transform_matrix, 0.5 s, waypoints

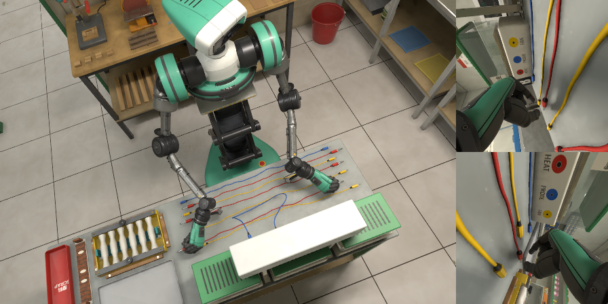R 586 -400 35, 1 -85 -53, 100 1 0, 9, tips 15 30 125, 15 64 125, 6 44 74, -10 41 66, -22 39 59. L 556 309 37, -1 85 -53, -100 -3 -2, 8, tips 15 -30 124, 15 -64 125, 6 -43 74, -10 -40 66, -22 -39 60. Base. Camera 927 -149 1370, -46 4 -88, 33 94 -12
right matrix: -0.002 1.000 0.011 0.586 0.534 0.010 -0.845 -0.400 -0.845 0.004 -0.534 0.035; gripper: 0.009; thumb: 0.015 0.030 0.125; index: 0.015 0.064 0.125; middle: 0.006 0.044 0.074; ring: -0.010 0.041 0.066; little: -0.022 0.039 0.059
left matrix: 0.034 -0.999 -0.009 0.556 -0.534 -0.026 0.845 0.309 -0.845 -0.024 -0.535 0.037; gripper: 0.008; thumb: 0.015 -0.030 0.124; index: 0.015 -0.064 0.125; middle: 0.006 -0.043 0.074; ring: -0.010 -0.040 0.066; little: -0.022 -0.039 0.060
base: 0.000 0.000 0.000

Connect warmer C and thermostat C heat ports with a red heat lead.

right matrix: -0.012 1.000 0.024 0.586 0.534 0.027 -0.845 -0.401 -0.845 0.003 -0.534 0.009; middle: 0.006 0.044 0.073; ring: -0.010 0.041 0.065; little: -0.021 0.039 0.059
left matrix: 0.049 -0.998 -0.033 0.556 -0.533 -0.054 0.844 0.306 -0.844 -0.024 -0.535 0.009; thumb: 0.016 -0.029 0.124; index: 0.015 -0.065 0.125; little: -0.021 -0.039 0.060
